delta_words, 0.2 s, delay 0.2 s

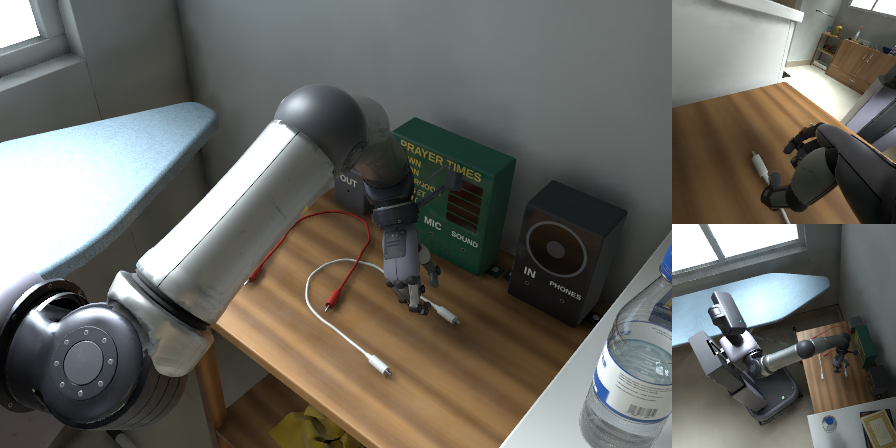R 128 669 657, 51 86 -5, -33 14 -93, 17, tips 14 19 91, 14 60 91, 5 37 62, -9 34 55. Base. Camera 1473, -1 63 78, 100 1 0

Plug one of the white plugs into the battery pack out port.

R right 25 down 32 near 1 cw 1 close 10t501504499i501495500m500500500r500500501 B500500500
